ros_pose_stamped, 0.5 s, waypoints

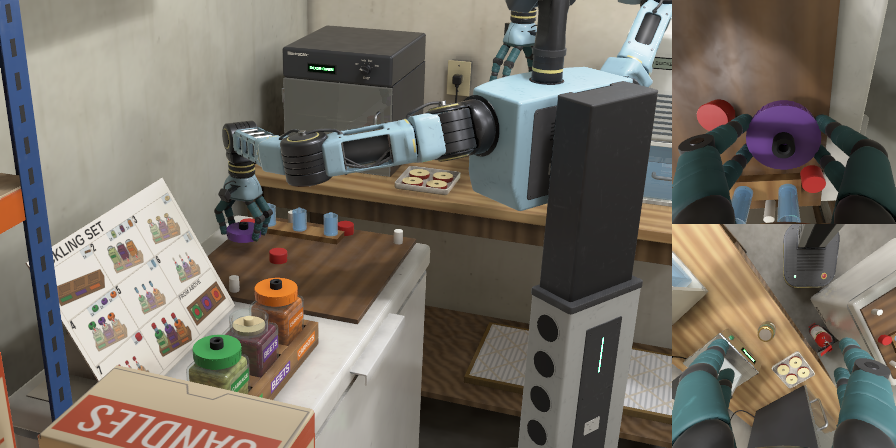R 348 -219 358, 0 0 -100, 0 100 0, 112, tips 19 -66 131, 19 66 131, -19 66 131, -19 -66 131. L 502 459 69, 1 1 -100, 85 53 1, 63, tips 19 39 131, 19 -40 131, -19 -40 131, -19 39 131. Base. Camera -1202 1355 905, 76 -51 -40, -56 -83 0
right_pose: {position: {x: 0.3481, y: -0.2190, z: 0.3580}, orientation: {x: 0.000, y: -1.000, z: -0.001, w: 0.001}}
right_gripper: {position: 0.1117}
right_thumb: {thumb_x: 0.0186, thumb_y: -0.0659, thumb_z: 0.1312}
right_index: {index_x: 0.0186, index_y: 0.0657, index_z: 0.1312}
right_middle: {middle_x: -0.0186, middle_y: 0.0657, middle_z: 0.1312}
right_ring: {ring_x: -0.0186, ring_y: -0.0657, ring_z: 0.1312}
left_pose: {position: {x: 0.5024, y: 0.4594, z: 0.0687}, orientation: {x: 0.486, y: 0.874, z: 0.006, w: 0.002}}
left_gripper: {position: 0.0631}
left_thumb: {thumb_x: 0.0188, thumb_y: 0.0394, thumb_z: 0.1309}
left_index: {index_x: 0.0186, index_y: -0.0399, index_z: 0.1312}
left_middle: {middle_x: -0.0186, middle_y: -0.0404, middle_z: 0.1313}
left_ring: {ring_x: -0.0186, ring_y: 0.0392, ring_z: 0.1313}
base: {forward: 0.0000, left: 0.0000, turn_left: 0.000}

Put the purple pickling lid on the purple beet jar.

right_pose: {position: {x: 0.3474, y: -0.2183, z: 0.3583}, orientation: {x: 0.000, y: -1.000, z: 0.000, w: 0.000}}
left_pose: {position: {x: 0.3803, y: 0.5442, z: 0.1291}, orientation: {x: 0.075, y: 0.997, z: 0.002, w: -0.002}}
left_gripper: {position: 0.0484}
left_thumb: {thumb_x: 0.0186, thumb_y: 0.0324, thumb_z: 0.1303}
left_index: {index_x: 0.0186, index_y: -0.0275, index_z: 0.1302}
left_middle: {middle_x: -0.0186, middle_y: -0.0291, middle_z: 0.1303}
left_ring: {ring_x: -0.0186, ring_y: 0.0283, ring_z: 0.1303}
base: {forward: 0.0000, left: 0.0001, turn_left: 0.000}
